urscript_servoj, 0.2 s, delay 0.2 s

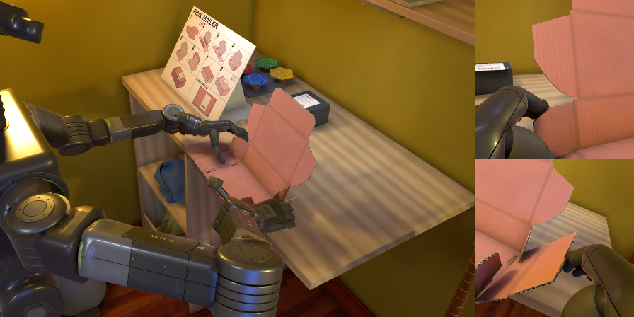R joints 96 54 -121 117 20 -40 110, 497 -163 968, 21 34 -92, 98 -1 21, 96, tips 15 -12 123, 21 106 124, 4 107 125, -13 107 121, -28 103 103. L joints 40 27 -28 57 106 -37 -32, 652 183 925, 24 -74 -63, -90 7 -42, 64, tips 35 10 122, 22 -65 127, 5 -73 126, -12 -106 122, -28 -104 102. Torso joints 357. Base. Camera -66 -849 1797, 47 67 -58, 83 -55 4
servoj([1.6810, 0.9485, -2.1103, 2.0422, 0.3432, -0.6896, 1.9185]) # right
rq_move(0) # right
set_thumb([0.015, -0.012, 0.123]) # right
set_index([0.021, 0.106, 0.124]) # right
set_middle([0.004, 0.107, 0.125]) # right
set_ring([-0.013, 0.107, 0.121]) # right
set_little([-0.028, 0.103, 0.103]) # right
servoj([0.7020, 0.4685, -0.4845, 0.9913, 1.8454, -0.6433, -0.5507]) # left
rq_move(85) # left
set_thumb([0.035, 0.010, 0.122]) # left
set_index([0.022, -0.065, 0.127]) # left
set_middle([0.005, -0.073, 0.126]) # left
set_ring([-0.012, -0.106, 0.122]) # left
set_little([-0.028, -0.104, 0.102]) # left
set_torso([0.357])
set_base([0.000, 0.000, 0.0000])

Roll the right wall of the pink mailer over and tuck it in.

servoj([1.6819, 0.9477, -2.1109, 2.0405, 0.3451, -0.6881, 1.9172]) # right
rq_move(1) # right
set_middle([0.004, 0.106, 0.125]) # right
set_little([-0.029, 0.104, 0.102]) # right
servoj([0.6863, 0.4579, -0.4759, 0.9923, 1.8480, -0.6313, -0.5843]) # left
rq_move(69) # left
set_thumb([0.026, 0.015, 0.122]) # left
set_index([0.022, -0.067, 0.127]) # left
set_middle([0.006, -0.073, 0.126]) # left
set_ring([-0.012, -0.107, 0.122]) # left
set_base([0.000, 0.000, 0.0001])
